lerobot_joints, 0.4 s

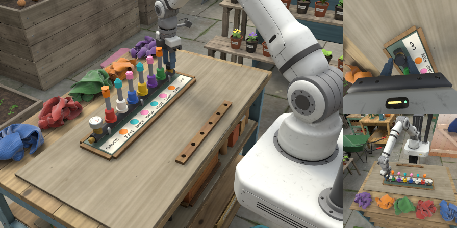R joints 16 48 81 0 51 92, 668 -176 89, 0 0 -100, -95 32 0, 38. Torso joints 537. Base. Camera -104 746 752, 51 -61 -61, -78 -62 -4
{"j1.pos": 16.2, "j2.pos": 47.9, "j3.pos": 81.4, "j4.pos": 0.1, "j5.pos": 50.7, "j6.pos": 92.4, "grip.pos": 34, "t1.pos": 537.3, "forward.pos": 0.0, "left.pos": 0.0, "turn_left.pos": 0.0}

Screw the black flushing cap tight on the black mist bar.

{"j1.pos": 16.2, "j2.pos": 47.8, "j3.pos": 81.6, "j4.pos": 0.0, "j5.pos": 50.5, "j6.pos": 47.3, "grip.pos": 34, "t1.pos": 537.2, "forward.pos": 0.0, "left.pos": 0.0, "turn_left.pos": 0.0}
